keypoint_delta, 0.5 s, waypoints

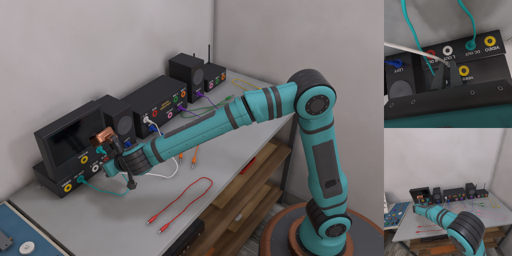R -326 867 942, -66 56 51, -61 0 -79, 11. Camera 955, -1 60 80, 100 2 0

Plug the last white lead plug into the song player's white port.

R487545510494499492507499509
